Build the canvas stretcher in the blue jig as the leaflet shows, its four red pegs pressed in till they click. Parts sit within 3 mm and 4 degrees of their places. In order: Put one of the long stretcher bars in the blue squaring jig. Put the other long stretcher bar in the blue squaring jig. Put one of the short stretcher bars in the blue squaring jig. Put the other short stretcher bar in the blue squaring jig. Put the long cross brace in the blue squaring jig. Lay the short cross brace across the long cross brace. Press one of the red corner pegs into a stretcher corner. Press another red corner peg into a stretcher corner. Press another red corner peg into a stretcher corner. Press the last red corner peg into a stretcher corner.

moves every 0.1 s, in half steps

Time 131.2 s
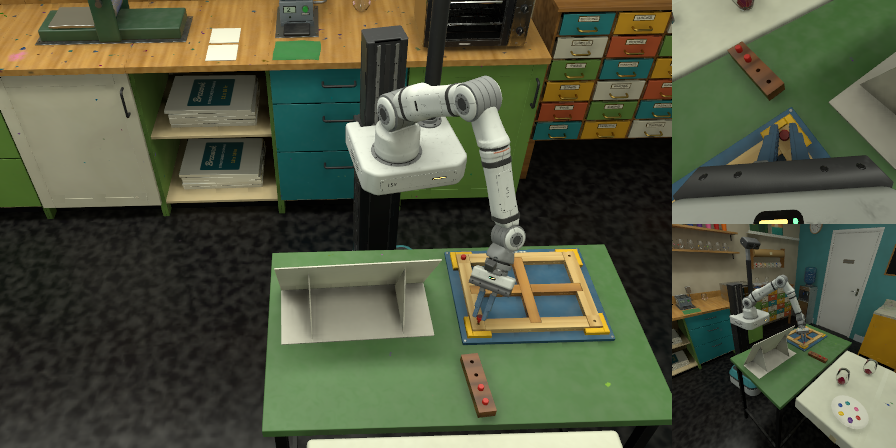C543 R592849525469577444412500548015e586724602

R500500500
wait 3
R500500500
R500504500502500500500
R500508498
R500510498
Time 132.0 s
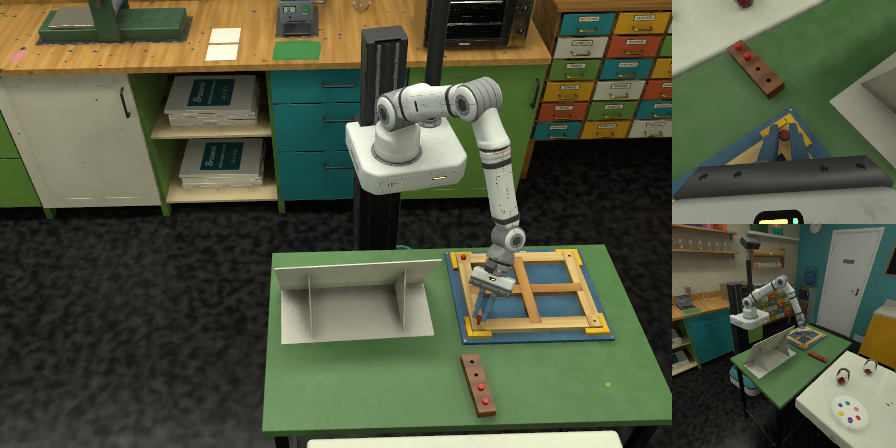C543 R592850525469577445412499548015e586725602

R500510500
R500510502
R500512502
R500512500
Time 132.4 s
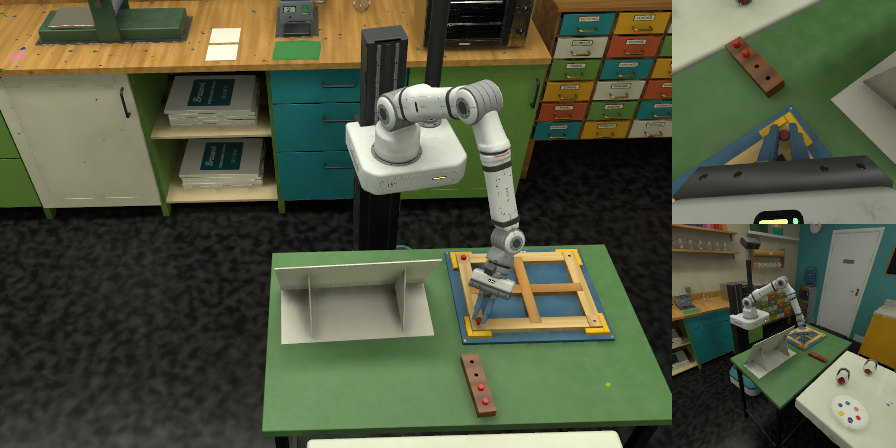C543 R592852525469577445412499548015e587727601

R500514500
R500514500
R500514500
R500516500
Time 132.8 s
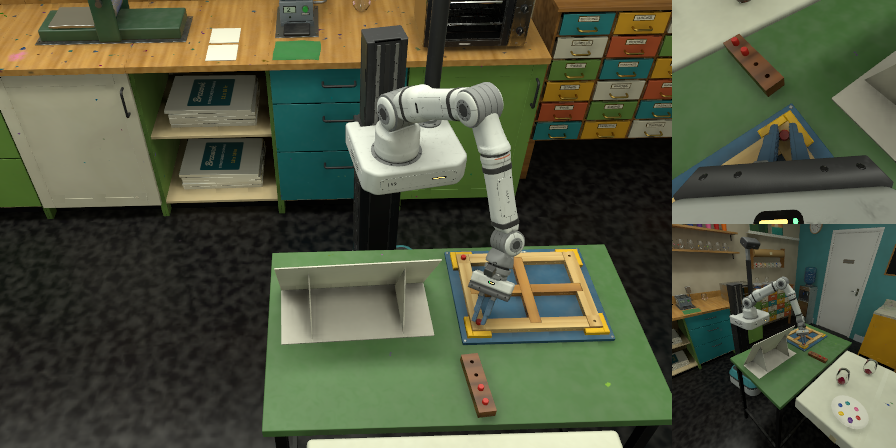C543 R592853525469577444412499548015e587728600

R500518500
R500522500
R500520500
hold
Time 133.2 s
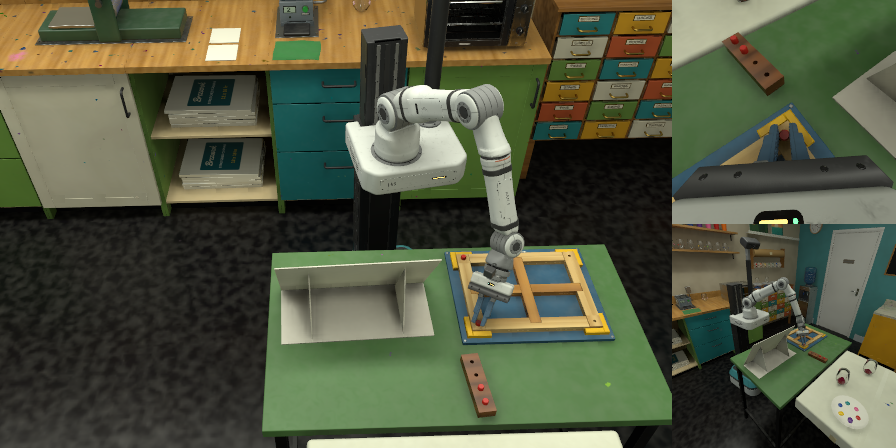C543 R592855525469577444412499548015e588729600

hold
R500508500502500499513
R500500500500500500500
R500498500
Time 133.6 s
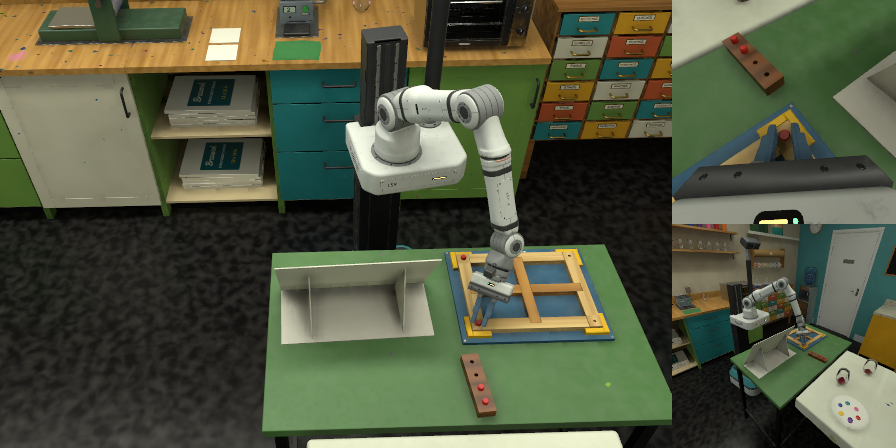C543 R592855525468576444412499548024e588729600

hold
hold
hold
hold
hold
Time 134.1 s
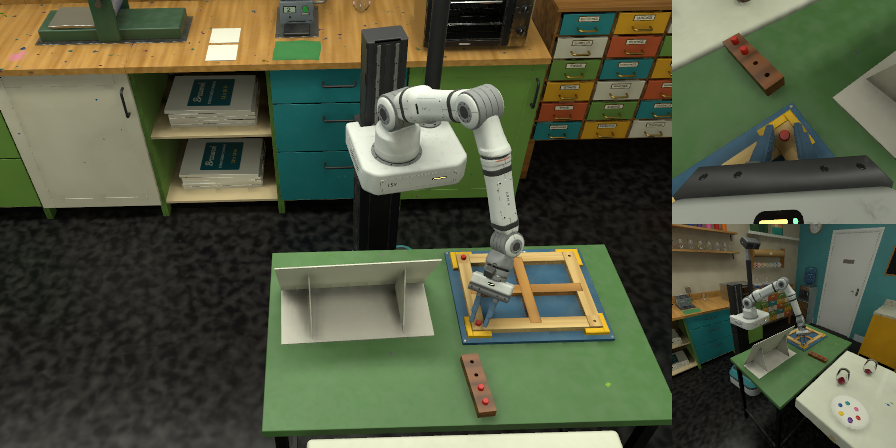C543 R592855525469577444412499548028e588729600

R500488500
R500472498
R497454487
R495444470500498500500
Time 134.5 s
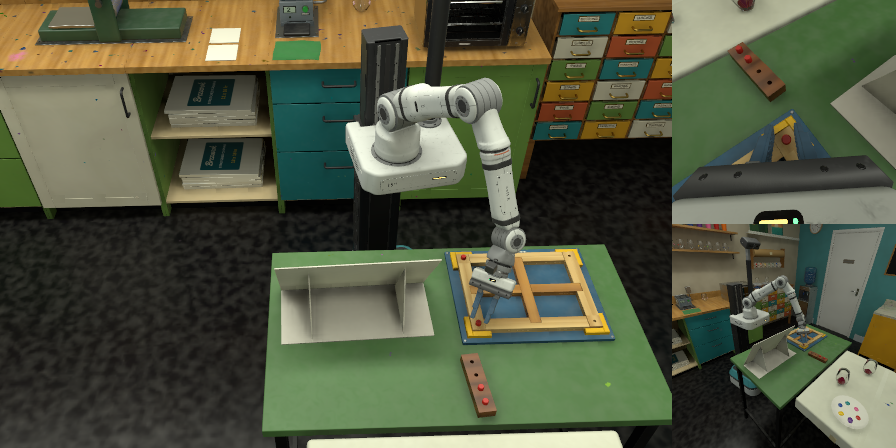C543 R592848523469576444412499548028e586726601

R491448438500496500500
R488460410500494500500
R486474391502494500500
R486484385500494500500
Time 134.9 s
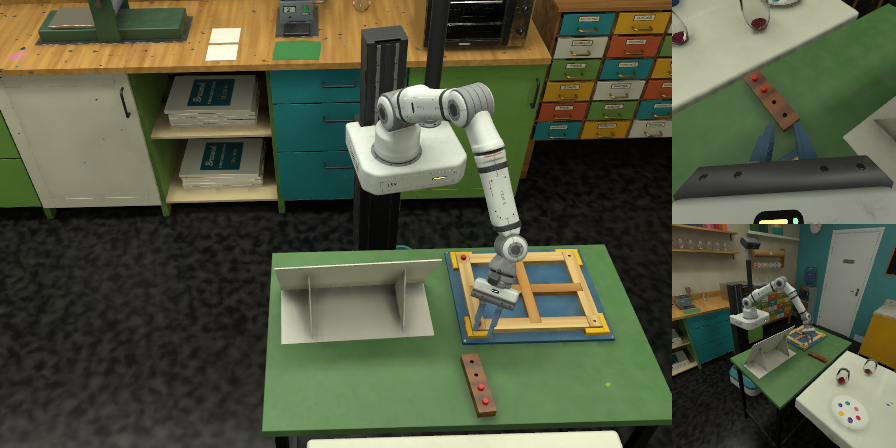C543 R590841504471577443410499544028e581727598

R486494385500494500500
R485500387500494500500
R486512393498494500500
R488522408498494500500
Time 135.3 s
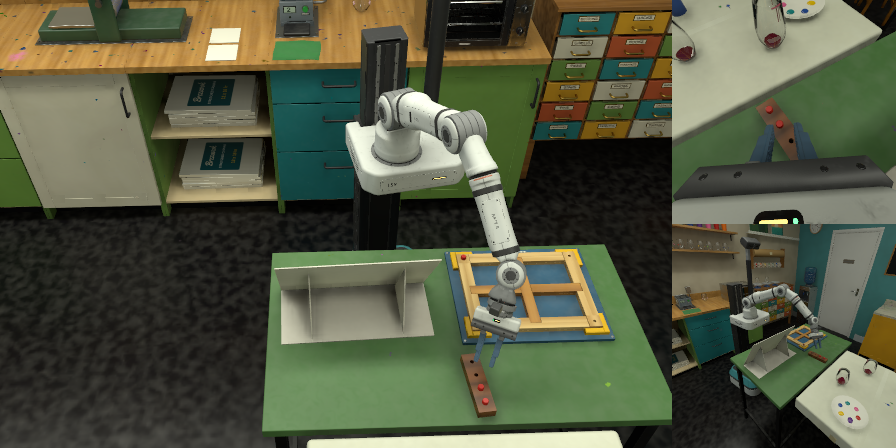C543 R587841484473577443409499541028e578740589

R492528440
R497526470498496500500
R500516492
R500506498
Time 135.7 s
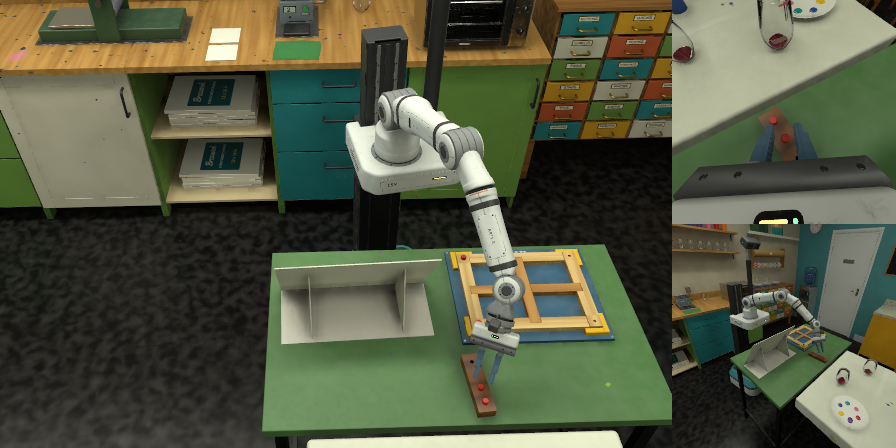C543 R586846476475577441408499539028e577750584

hold
hold
hold
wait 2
R500506502
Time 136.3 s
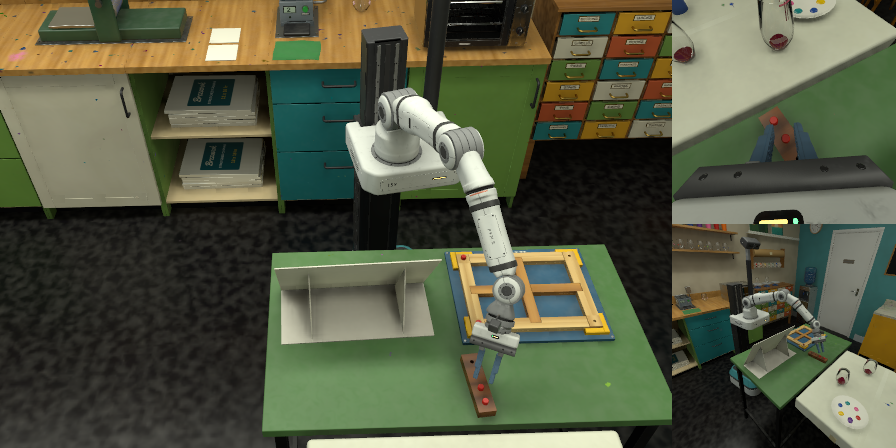C543 R586846475475577441408499539028e577750584

R500514502
R500524502
R500530500
R500534500
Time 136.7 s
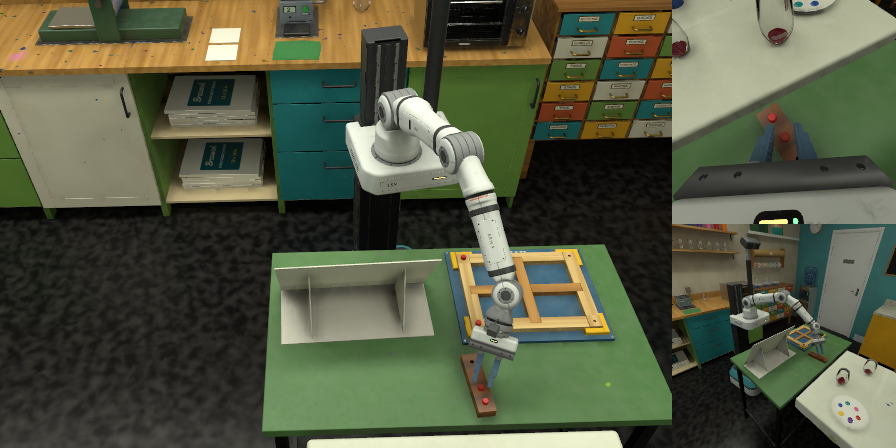C543 R586852476475577441408499539028e577753584

R500530500
R500520500
R500514500
R500506500
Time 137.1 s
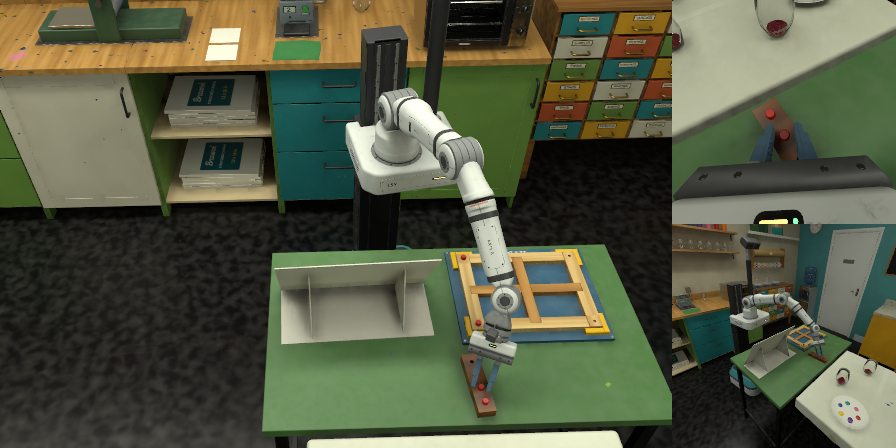C543 R586856476475577441408499539028e577756583

hold
R500500502
hold
R500500500500500498473
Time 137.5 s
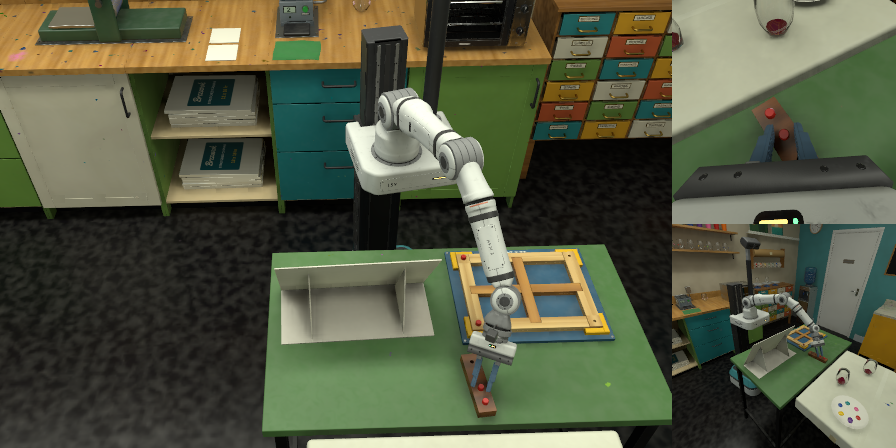C543 R586856476475577441408500539028e577756583

hold
R500498500
hold
hold
